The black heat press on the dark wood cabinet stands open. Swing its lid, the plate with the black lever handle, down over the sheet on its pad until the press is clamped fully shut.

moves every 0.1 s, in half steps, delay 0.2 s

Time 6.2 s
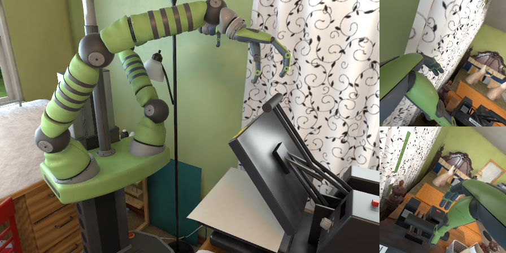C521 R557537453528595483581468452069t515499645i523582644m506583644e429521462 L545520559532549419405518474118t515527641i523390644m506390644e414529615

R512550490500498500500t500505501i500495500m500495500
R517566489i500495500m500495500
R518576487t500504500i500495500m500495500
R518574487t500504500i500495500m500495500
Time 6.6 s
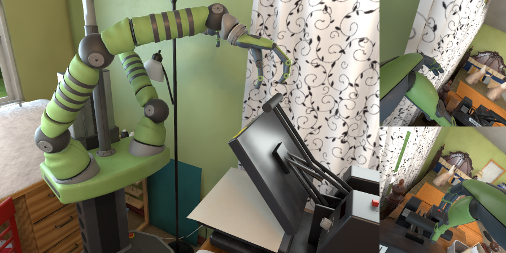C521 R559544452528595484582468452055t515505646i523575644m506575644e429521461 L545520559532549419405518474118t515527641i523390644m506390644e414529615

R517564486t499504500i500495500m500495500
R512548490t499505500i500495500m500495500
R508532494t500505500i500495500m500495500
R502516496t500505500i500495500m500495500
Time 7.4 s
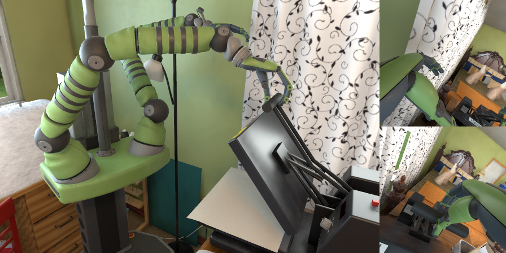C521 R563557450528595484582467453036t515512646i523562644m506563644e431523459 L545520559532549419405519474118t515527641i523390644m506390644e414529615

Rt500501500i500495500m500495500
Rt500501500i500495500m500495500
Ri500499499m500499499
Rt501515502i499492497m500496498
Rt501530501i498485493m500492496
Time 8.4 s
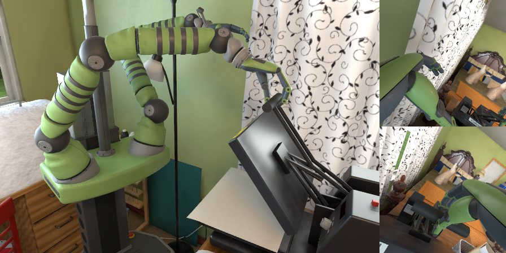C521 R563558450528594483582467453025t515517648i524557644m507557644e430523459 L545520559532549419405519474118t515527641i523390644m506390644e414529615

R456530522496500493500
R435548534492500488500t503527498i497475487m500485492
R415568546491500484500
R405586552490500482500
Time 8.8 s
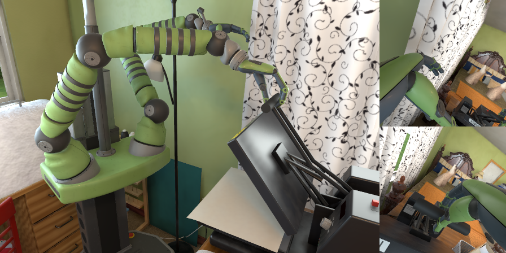C521 R560560452532593482581463453022t514523648i522559645m506559645e423517460 L545520559532549419405518474118t515527641i523390644m506390644e414529615

R399600554489500481500e427458531
R401610553489500481500
R406618551488500479500
R413624545488500479500
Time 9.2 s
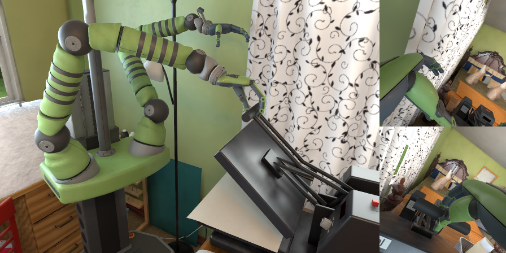C521 R546573460542588476576452456021t515523648i523559644m506559645e411510466 L545520559532549419405518474118t515527641i523390644m506390644e414529615

R420628542488500479500
R429632537488500479500
R436636533488500479500
R445630528489500481500
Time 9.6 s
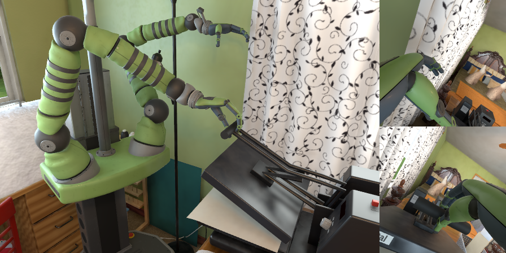C521 R533592467552579469569439460021t515523648i523559644m507559644e412510469 L545520559532549419405518474118t515527641i523390644m506390644e414529615

R454620523490500482500e591546533
R465604517493500485500e587548534
R473588512494500490500
R481572508495502491500
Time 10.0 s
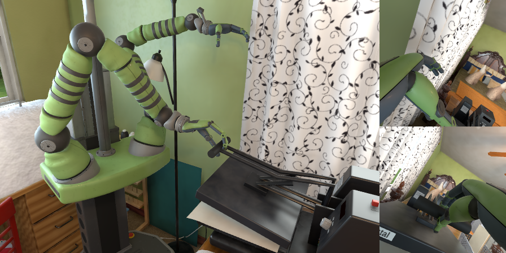C521 R525612472561571465561429465019t515524648i522559644m507558644e425516473 L545520559532549419405518474118t515527641i523390644m506390644e414529615

R484558506495502494500
R485546504496502495500i497476489m499489495
R487536503496500495500
R490520503
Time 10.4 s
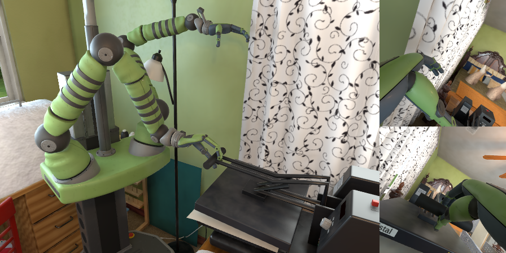C521 R523623473565566462557425467013t515528648i522558643m507555642e435523477 L545520558532549419405518474118t515527641i523390644m506390644e414529615

R491506502
R493494501
Rt501523497m499492496
hold
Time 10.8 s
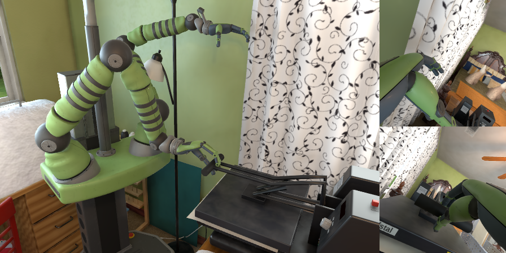C521 R522628474566565461556424468014t515526648i522557643m506554643e439526478 L545520558532549419405518474118t515527641i523390644m506390644e414529615

hold
R493498501
R493504501
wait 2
Rt501523498m499493497
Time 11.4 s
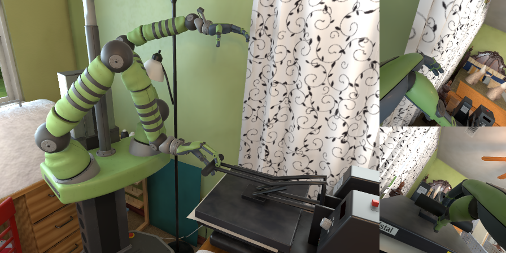C521 R522629474566564461556423468014t515526648i522557643m506554643e440527478 L545520558532549419405518474118t515527641i523390644m506390644e414529615

R494498500i498478491
hold
Ri498481492
R496500501
R496506501
R496508501
R496508501
hold
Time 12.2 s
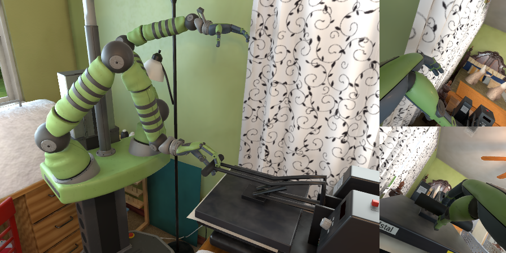C521 R522629474566564461555423468012t515529648i523558644m506554643e440527478 L545520559532549419405518474118t515527641i523390644m506390644e414529615

hold
R494504500t500519497i497480493m499490497
Rt500506499i499493498m500497499
R493500501t500499500i501500500m500501500
R493498501t500498500i500500499m500502499
R491494502501500502500t500498501i500500499m500502499
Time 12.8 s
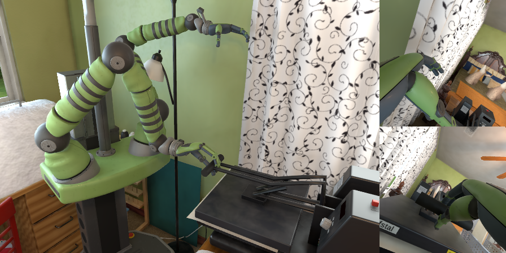C521 R522630474566564461555423468013t515530648i523560645m507555644e440528478 L545520559532549419405518474118t515527641i523390644m506390644e414529615

R491490505501500502500t500497500i500500499m499502499
R487482506503500503500t500493500i500503499m499507499
R482472510501500504500t500484499i500509499m499513499
R473452515504500507500t500479498i500515499m499516499
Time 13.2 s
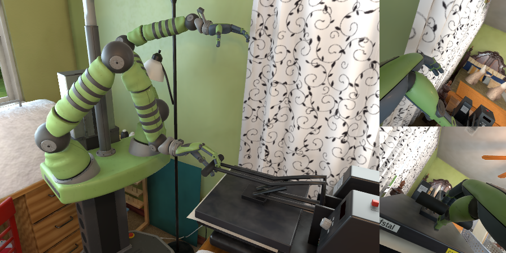C521 R521630474565566462557425467022t515526648i523565645m507560644e439527477 L546520558532549419405518474118t515527641i523390644m506390644e414529615

R469432516506500510500t500477497i500520498m498520498e420438492
R470410515510500515500i500518498m498521497e392424484
R479398510511500519500t500492498i500506500m500511500
R488400505510500518500i500498501m501500501
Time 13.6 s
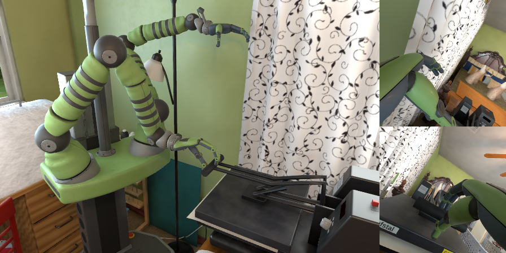C521 R517623476562570464560428465064t515503646i523583643m506581643e428518476 L545520559532549419405519474118t515527641i523390644m506390644e414529615

R494412502509500516500i500495501m501494501
R498434501m500495501
R500454500505500506500
R499476498
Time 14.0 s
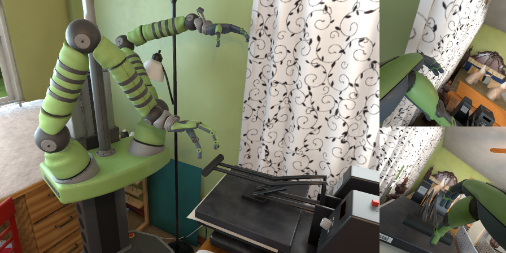C521 R515608478555577468567437461072t515498645i523585644m506585643e412509472 L545520559532549419405519474118t515527641i523390644m506390644e414529615

hold
R499496498
hold
hold
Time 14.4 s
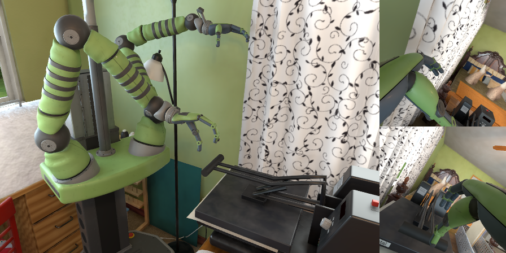C521 R515604478553579469568439460071t515498645i523584644m506583644e409508471 L545520559532549419405519474118t515527641i523390644m506390644e414529615

hold
hold
R500500497
hold
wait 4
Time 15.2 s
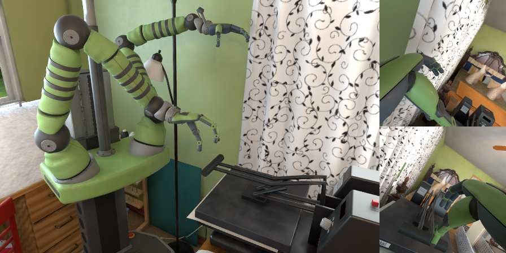C521 R515604478553579469568439460071t515498645i523584644m506583644e409508471 L545520559532549419405519474118t515527641i523390644m506390644e414529615

hold
hold
hold
hold
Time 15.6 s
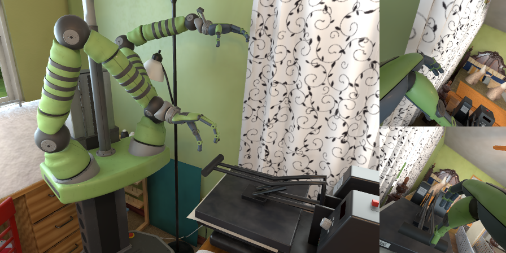C521 R515604478553579469568439460071t515498645i523584644m506583644e409508471 L545520559532549419405519474118t515527641i523390644m506390644e414529615

hold
hold
hold
hold
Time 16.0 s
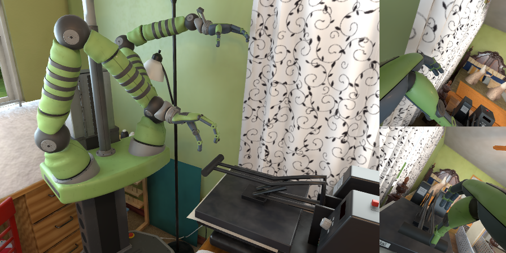C521 R515604478553579469568439460071t515498645i523584644m506583644e409508471 L545520559532549419405519474118t515527641i523390644m506390644e414529615

done
